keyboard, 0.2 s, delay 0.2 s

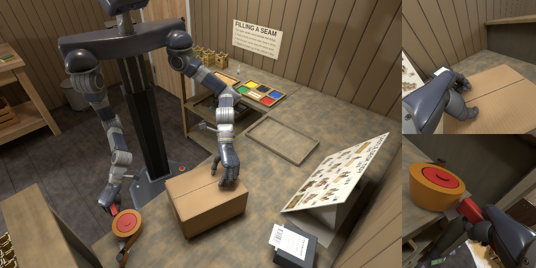R -396 885 478, 1 97 -23, -48 -20 -86, 0, tips 38 65 109, 20 52 125, 6 28 78, -9 26 75, -18 28 88. L 38 698 515, -34 90 -28, -42 12 90, 48, tips 15 -15 125, 21 -78 125, 4 -78 125, -13 -79 121, -27 -81 109. Base. Camera 862, -2 67 74, 100 3 0

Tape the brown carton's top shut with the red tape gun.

R> thumb 0 0 -5 index 3 4 1 little 0 0 -3 L> z3
